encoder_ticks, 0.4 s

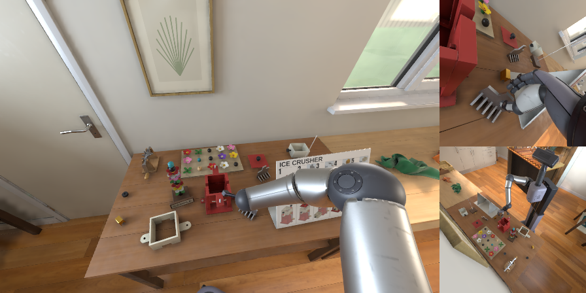R joints 114 -2 37 104 -116 -54 135, 482 25 72, 0 0 -100, 95 -30 0, 25, tips 13 20 105, 20 58 105, 5 59 105, -8 34 56. Torso joints 816. Base. Head 22 42. Camera 129 30 695, 69 27 -67, 37 -93 0
3341,2025,2470,3228,731,1433,3583,25,13,20,105,20,58,105,5,59,105,-8,34,56,816,0,0,2048,2294,2528

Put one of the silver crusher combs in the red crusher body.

3341,2025,2470,3228,731,1433,3582,13,13,29,105,20,53,105,5,52,105,-8,34,56,816,0,0,2048,2294,2528
